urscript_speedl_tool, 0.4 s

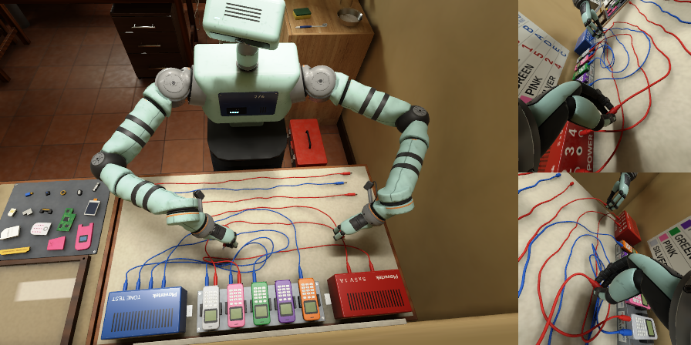R -67 811 243, -1 100 0, 95 1 -31, 5, tips 13 30 104, 20 47 105, 5 48 105. L 283 811 272, 0 100 0, 88 0 47, 5, tips 14 -32 104, 20 -49 104, 5 -50 104. Base. Camera 892, 3 86 51, 100 -4 0

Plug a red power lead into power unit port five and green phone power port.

speedl(in_tool([-0.004, 0.197, -0.001, -0.01, 0.00, -0.70]), a=5) # right
rq_move(255) # right
set_thumb([0.000, 0.000, 0.000]) # right
set_index([0.000, 0.000, 0.000]) # right
set_middle([0.000, 0.000, 0.000]) # right
speedl(in_tool([-0.054, -0.072, 0.003, 0.00, -0.01, 0.68]), a=5) # left
rq_move(255) # left
set_thumb([0.001, -0.003, -0.002]) # left
set_index([0.000, 0.000, 0.000]) # left
set_middle([0.000, 0.000, 0.000]) # left
set_base([0.000, 0.000, 0.000])
